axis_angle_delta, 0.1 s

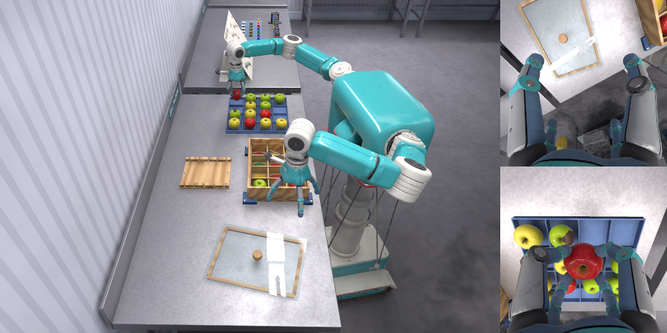R 486 -490 133, 1 -1 -100, -84 -54 -1, 48, tips 0 -30 123, 30 0 123, 0 31 123, -31 0 123. L 467 385 296, 0 0 -100, 0 -100 0, 126, tips 0 73 123, 73 0 123, 0 -73 123, -73 0 123. Base. Camera 730 1081 1067, -14 -73 -67, -98 20 0

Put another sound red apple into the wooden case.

right position: -0.4 5.1 1.1; rotation: -0.98 -0.20 0.02 0.5; gripper: 3.4; thumb: 0.0 1.6 -0.6; index: -2.2 0.0 -0.9; middle: 0.0 -2.2 -0.9; ring: 2.0 0.0 -0.8
left position: 0.0 0.0 0.0
base: 0.0 0.0 0.0
